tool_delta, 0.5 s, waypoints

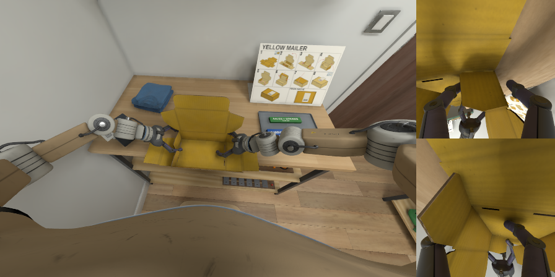R 64 574 335, -60 69 40, -34 23 -91, 67, tips 0 -42 146, 0 42 147. L -139 568 352, 66 71 25, -12 -22 97, 76, tips 0 47 146, 0 -45 147. Base. Head 5 57. Camera 601, 0 84 54, 100 0 0

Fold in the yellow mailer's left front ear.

R507503504501502499503t500503500i500504500 L492484521499500500499t500500500i500500500 B500500500
